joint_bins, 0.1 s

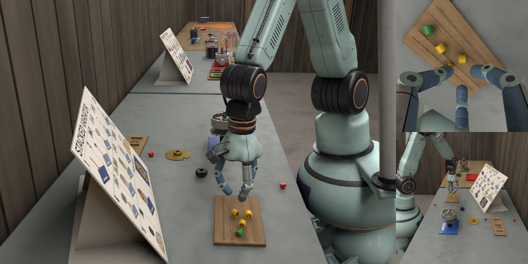R joints -45 11 124 -12 38 128, 249 270 75, 0 0 -100, 29 -96 0, 28, tips 0 -22 147, 19 11 147, -19 11 146. Torso joints 192. Base. Camera 306 1012 512, 5 -93 -37, -100 -5 0

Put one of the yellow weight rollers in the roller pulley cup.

129 132 129 127 124 128 50 128 128 128 128 128 128 128 128 128 128 128 128 128
